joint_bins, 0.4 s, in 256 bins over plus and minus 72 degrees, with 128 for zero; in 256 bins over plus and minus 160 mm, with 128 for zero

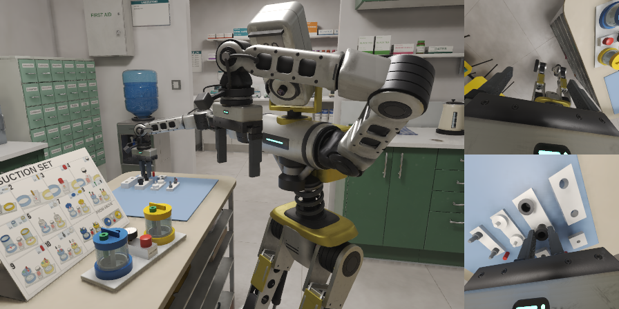R joints 76 91 -89 54 -82 80 -67, 278 -708 56, 0 0 -100, 49 -87 0, 24. L joints 140 44 -108 106 128 -98 59, 361 182 332, 0 0 -100, 0 -100 0, 110. Torso joints 423. Base. Camera 715 728 520, -51 -82 -25, -85 53 -1

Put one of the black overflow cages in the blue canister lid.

136 133 142 149 116 146 146 0 128 128 128 128 128 128 128 255 128 128 128 128
